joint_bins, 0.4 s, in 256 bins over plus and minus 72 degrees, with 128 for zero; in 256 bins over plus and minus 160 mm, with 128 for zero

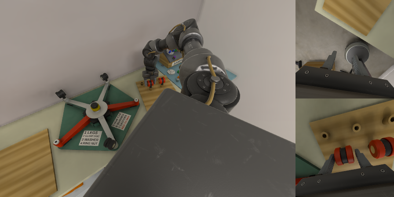R joints 88 69 -123 77 -55 7 139, 429 -623 67, 0 0 -100, -62 -79 0, 62. L joints 104 48 -116 131 -73 -2 -16, 400 309 203, 0 0 -100, -12 -99 0, 51. Torso joints 840. Base. Head -57 52. Camera 92 -64 709, 33 -52 -79, -84 -54 0

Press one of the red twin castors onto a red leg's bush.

128 128 128 127 128 128 128 77 128 128 128 128 128 128 128 118 128 128 128 128 128 128
